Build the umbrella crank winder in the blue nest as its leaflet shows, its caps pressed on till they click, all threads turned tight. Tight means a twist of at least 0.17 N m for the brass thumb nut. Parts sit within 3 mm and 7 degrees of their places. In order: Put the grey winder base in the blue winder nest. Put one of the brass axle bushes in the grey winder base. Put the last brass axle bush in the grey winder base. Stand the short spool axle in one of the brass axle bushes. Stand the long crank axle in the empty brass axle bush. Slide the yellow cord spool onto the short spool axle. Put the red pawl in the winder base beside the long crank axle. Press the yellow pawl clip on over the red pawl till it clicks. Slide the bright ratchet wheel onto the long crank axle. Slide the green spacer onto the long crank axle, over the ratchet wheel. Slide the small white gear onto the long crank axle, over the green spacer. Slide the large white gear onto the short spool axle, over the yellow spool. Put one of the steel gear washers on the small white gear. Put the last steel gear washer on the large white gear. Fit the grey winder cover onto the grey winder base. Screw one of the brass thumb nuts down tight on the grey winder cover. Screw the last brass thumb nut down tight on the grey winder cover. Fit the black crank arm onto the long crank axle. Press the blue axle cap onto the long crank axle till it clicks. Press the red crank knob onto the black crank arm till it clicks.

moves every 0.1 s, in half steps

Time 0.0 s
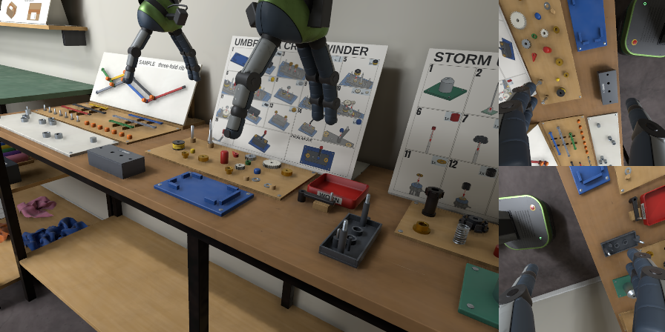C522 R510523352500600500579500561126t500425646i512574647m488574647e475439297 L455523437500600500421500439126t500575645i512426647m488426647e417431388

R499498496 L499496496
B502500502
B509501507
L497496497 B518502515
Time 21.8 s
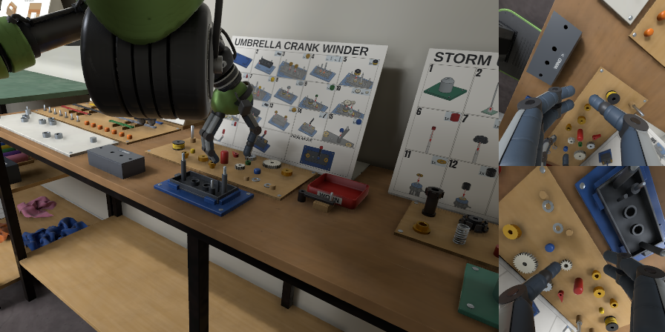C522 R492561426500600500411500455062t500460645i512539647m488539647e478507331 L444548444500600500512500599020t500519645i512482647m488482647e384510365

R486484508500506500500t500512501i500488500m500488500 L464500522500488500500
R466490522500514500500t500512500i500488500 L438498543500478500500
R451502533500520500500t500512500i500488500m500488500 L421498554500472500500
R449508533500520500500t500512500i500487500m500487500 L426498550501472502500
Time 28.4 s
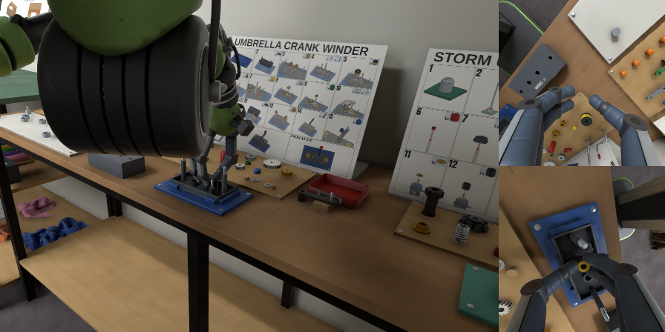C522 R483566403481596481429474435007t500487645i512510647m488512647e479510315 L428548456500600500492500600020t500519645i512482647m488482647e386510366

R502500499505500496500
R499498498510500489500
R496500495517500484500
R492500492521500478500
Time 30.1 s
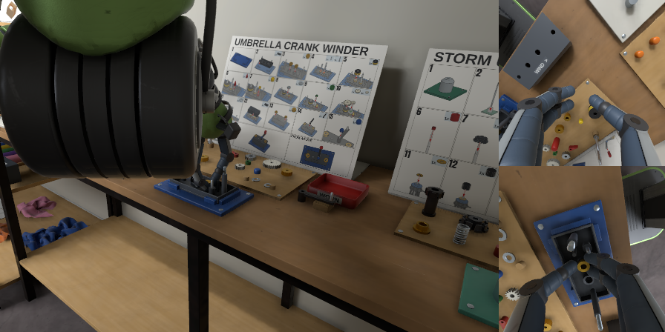C522 R482567402498600496426496433012t500485645i512512647m488515647e478510306 L442553453499600500494500600020t500519645i512482647m488482647e389510369

R499486498t500497500 L611540473499508498500
R499470498 L602538474
R499448498502502499500t500499500i500502500 L581530480499506498500
R503428497502504499500 L554520485
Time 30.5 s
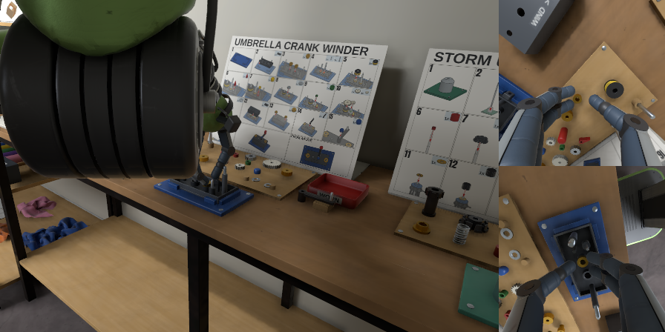C522 R482563402498600497426496433017t500482645i512516647m488517647e478510306 L460560449499600500498500600020t500519645i512482647m488482647e395510375

R520420491502508499500m500499500 L529510492
R543424483502512499500
R576446473501512497500
R599470463501512497500
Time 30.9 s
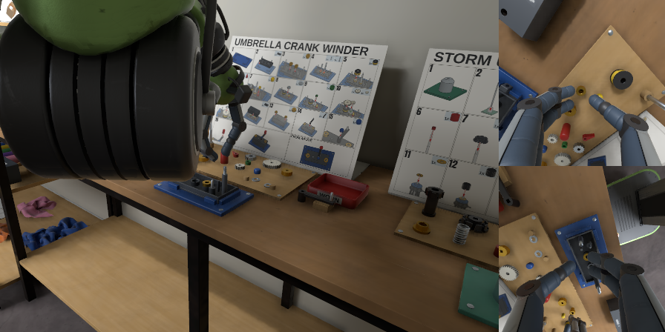C522 R489550400498600498422498437017t500482645i512517647m488517647e478510305 L463561448500600499499501600020t500519645i512482647m488482647e397510376

R615486458501512497500
R618490456501512497500
R615492458501512497500 L499498498
R607492461501510497500
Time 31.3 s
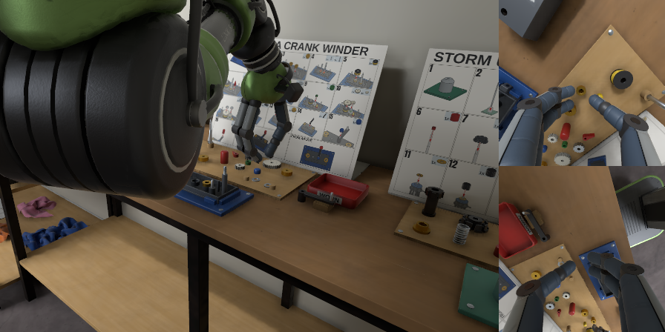C522 R509548393499600499418498443017t500482645i512517647m488517647e478510301 L464561448500600499499501600020t500519645i512482647m488482647e397510376

R585494469503508497500
R560496478501506497500
R532498488
hold
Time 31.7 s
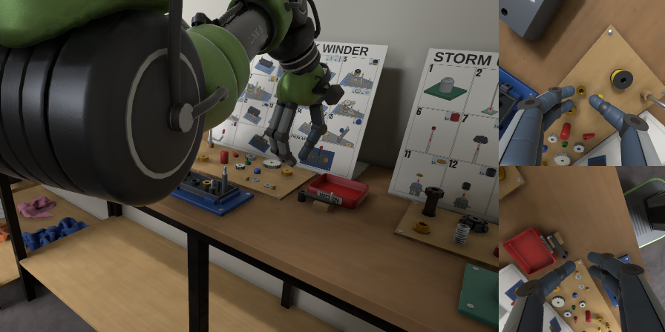C522 R521547389499600500416499446017t500482645i512517647m488517647e477510301 L464561448500600499499501600020t500519645i512482647m488482647e397510376

hold
hold
hold
Rt500497502i500503501m500503501
Rt500483505i500517504m500517504
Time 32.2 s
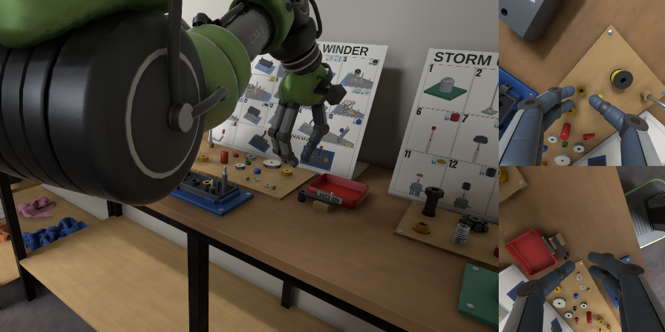C522 R522547389500600500416500446020t500480646i512518647m488518648e477510301 L464561448500600499499501600020t500519645i512482647m488482647e397510376

Rt500463505i500536504m500534504
Rt500452500i500545501m500548500
Rt500461496i500542496m500539497
Rt500475495i500527495m500528495
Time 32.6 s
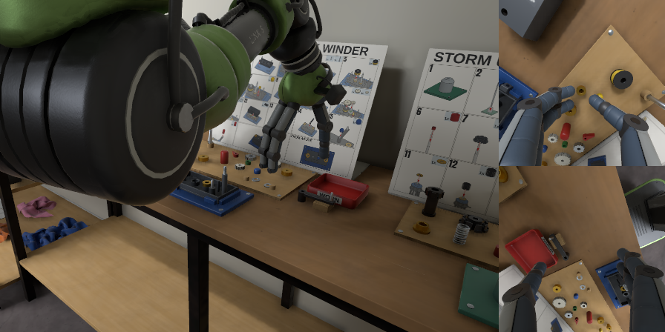C522 R522547389500600500416500446115t500433648i512565650m488565650e477510301 L464561448500600499499501600020t500519645i512482647m488482647e397510376

Rt500488496
Rt500495498i500505498
Rm500502499
Rt500508500i500492500m500492500 L499504498
Rt500512500i500488500m500488500 L497516499502500499500
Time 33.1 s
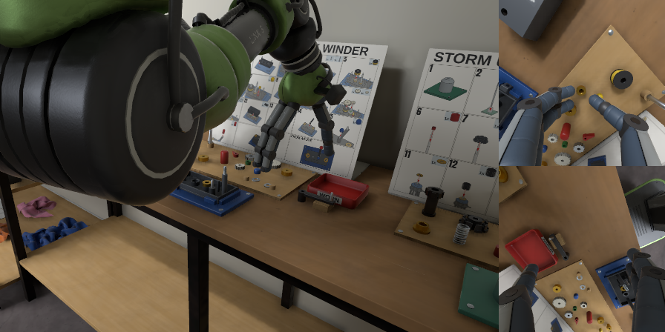C522 R522547389500600500416500446126t500427646i512572647m488572647e477510301 L464562448500600499499501600020t500519645i512482647m488482647e397510376

Rt500512500 L497526499
Rt500510499i500490499m500491499 L497532499
Rt500511499i500490499m500490499 L499530498
Rt500511500i500489500m500490500 L500528500
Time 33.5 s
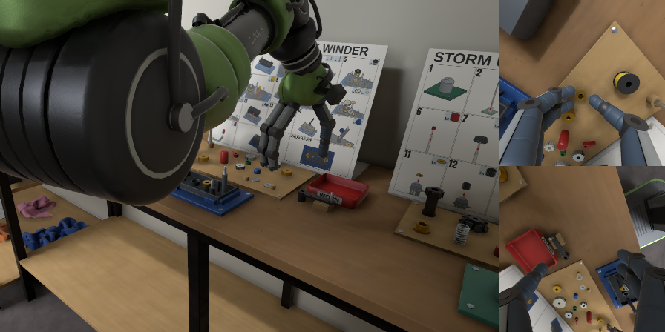C522 R522547389500600500416500446098t500442645i512557647m488558647e477510301 L463567448500600500499500600020t500519645i512482647m488482647e397510375

Rt500512500i500488500m500489500 L500520500
Rt500513496i500488497m500488498
Rt500512492i500488493m500489495
Rt500513486i500487487m500488489
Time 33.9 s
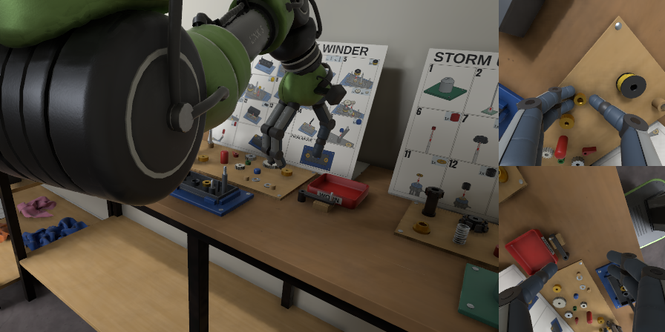C522 R522547389500600500416500446068t500457642i512542644m488543645e477510301 L463569448500600500499500600021t500519645i512482647m488482647e397510376

Rt500512488i500488487m500487486
Rt500511492i500489491m500489489
Rt500511496i500490495m500490493
Rt500509498i500491498m500491497
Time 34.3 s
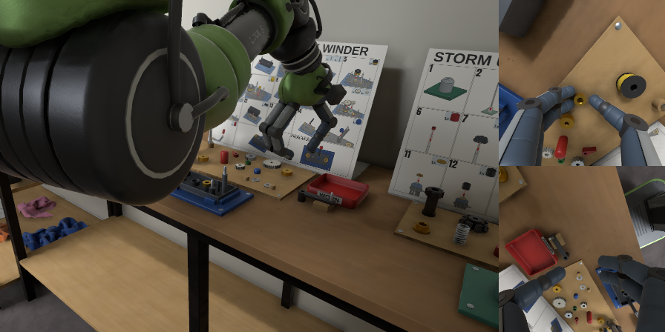C522 R522547389500600500416500446040t500471630i512528631m488529631e477510301 L463569448500600500499500600021t500519645i512482647m488482647e397510376

Rt500506499i500494499m500494499 L497500497
Rt500505500i500495500m500495500
Rt500504500i500496500m500495500
hold
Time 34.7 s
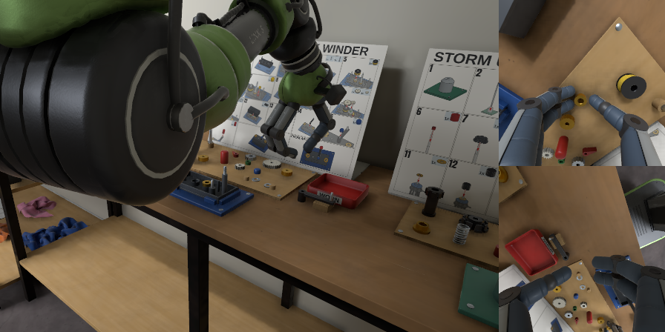C522 R522547389500600500416500446025t500479630i512521630m488522630e477510301 L463569448500600500499500600020t500519645i512482647m488482647e396510375

Rt500502499m500499500
Rt500501500i500499500m500498500
Rt500502499i500499500m500499500 Lt500496500i500504500m500504500
Rt500501500 Lt500495500i500505500m500505500
Rt500500501 Li500505500m500505500
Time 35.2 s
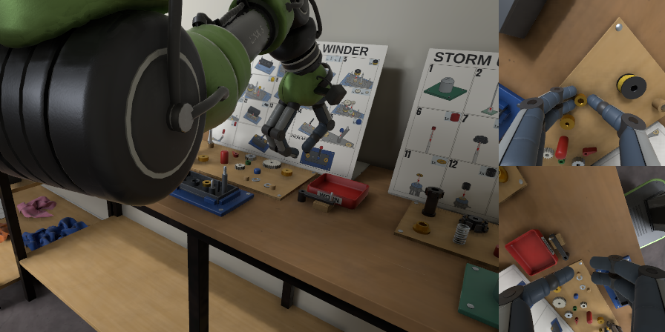C522 R522547389500600500416500446020t500481629i512519630m488519630e477510301 L463569448500600500499500600014t500516645i512485647m488485647e396510375

Lt500495500i500505500m500505500
Rt500499500 Lt500495500i500505500m500505500
Lt500495500i500505500m500506500
Lt500498499i500501499m500502499
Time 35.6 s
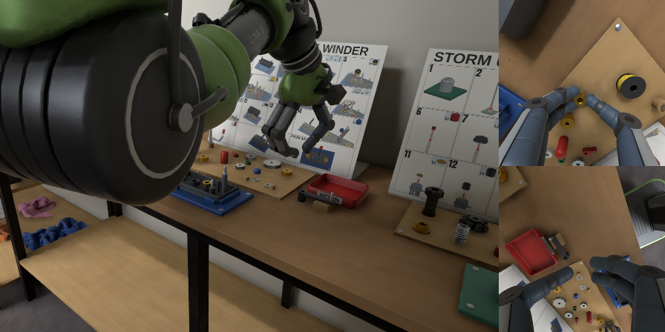C522 R522547389500600500416500446021t500480629i512518630m488519630e477510301 L463569448500600500499500600008t500513646i512488647m488488648e396510375

Lt500495498i500503498m500504498
L499500498t500493496i500505497m500505497
L499486498t500493497i500505498
L499466498500502500500m500506498
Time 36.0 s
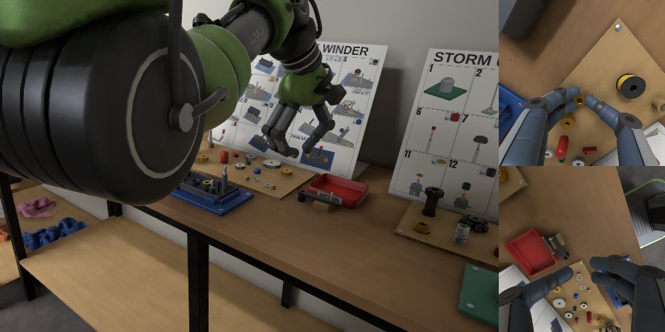C522 R522547389500600500416500446021t500480629i512518630m488519630e477510301 L463568448500600500499500600007t500512645i512488646m488488647e396510375

L500436500500508500500i500505498
L500416496500512500500
L507410477500518500500
L515418450500520500500
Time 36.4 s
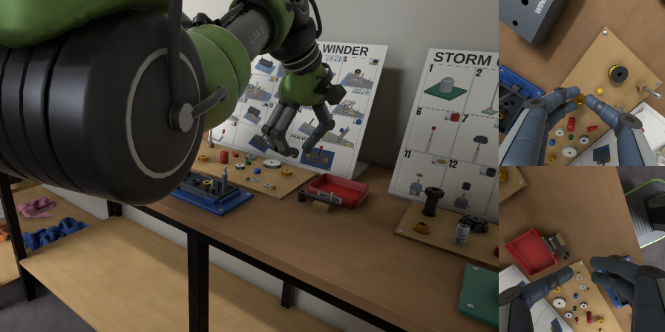C522 R522547389500600500416500446021t500480629i512518630m488519630e477510301 L464555446500600500507500600007t500512645i512488646m488488647e396510375

L527442418500522500500
L536470392500522500500
L542490377498522501500
L544498371498522501500
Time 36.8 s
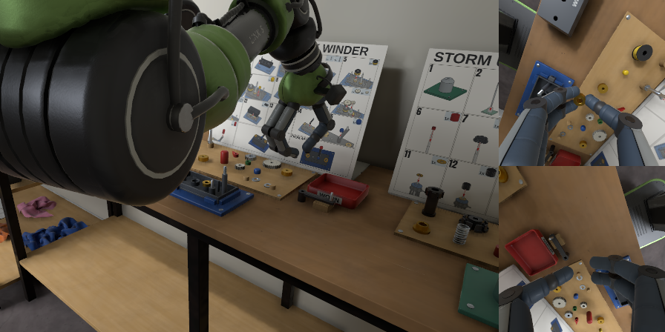C522 R522547389500600500416500446021t500480629i512518630m488519630e477510301 L470549427500600501520499598007t500512645i512488646m488488647e392510371

L544504371498522501500
R499500498 L542512377500522500500
L532538399497522499500
L523562429497522499500
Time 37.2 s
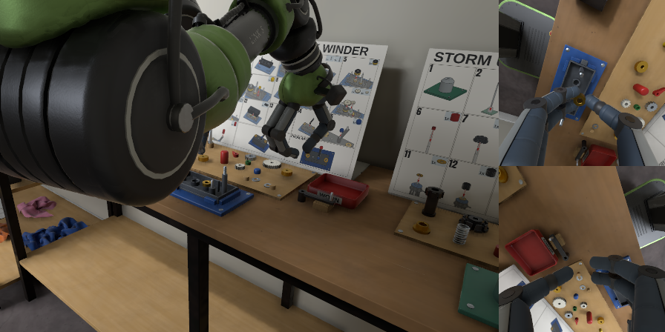C522 R522547389500600500416500446021t500480629i512518630m488519630e477510301 L477553408500600501533499594007t500512645i512488646m488488647e389510369

L511568460497518499500
L505558482499512498500
L499536494
L499516498
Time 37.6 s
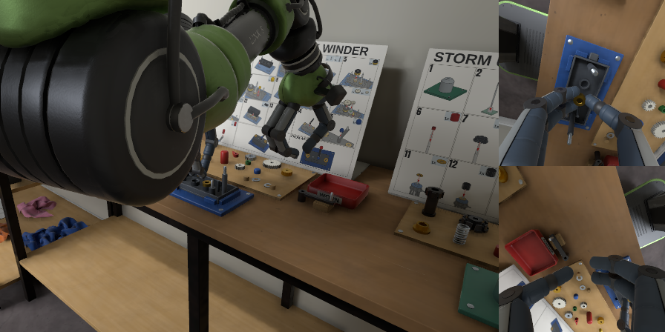C522 R522547389500600500416500446021t500480629i512518630m488519630e477510301 L478562404500600500540500592007t500512645i512488646m488488647e388510368

hold
hold
L495502504488500503500
L492508512477500508500
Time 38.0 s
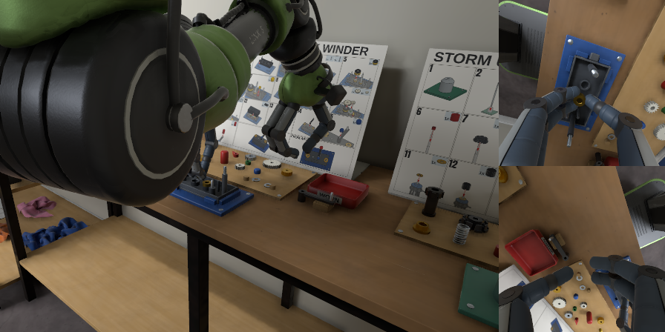C522 R522547389500600500416500446021t500480629i512518630m488519630e477510301 L478563405499600497540503592007t500512645i512488646m488488647e388510368

L488512518468500512500
L487514519466500513500
L488510516472500510500
L491508510481500506500
